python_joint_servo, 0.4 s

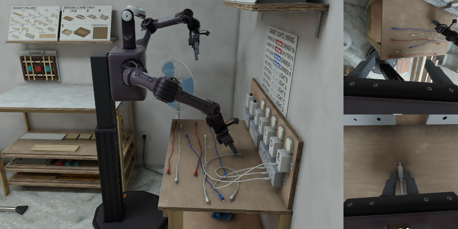R joints 91 61 -120 97 -34 -21 -59, 587 -320 892, 54 -1 -84, -1 -100 0, 20. L joints 159 55 -137 97 -77 58 128, 460 260 1274, 6 -49 -87, -7 -87 49, 110. Torso joints 777. Base. Camera 203 -1640 1622, 4 93 -37, 100 -5 -1
right.servo_j([1.597, 1.056, -2.091, 1.698, -0.586, -0.372, -1.034])
right.gripper.move(0.020)
left.servo_j([2.780, 0.967, -2.383, 1.692, -1.348, 1.007, 2.242])
left.gripper.move(0.110)
torso.move(0.777)
base.move(0.000, 0.000, 0.000)

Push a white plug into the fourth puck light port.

right.servo_j([1.549, 1.004, -2.092, 1.621, -0.535, -0.356, -1.048])
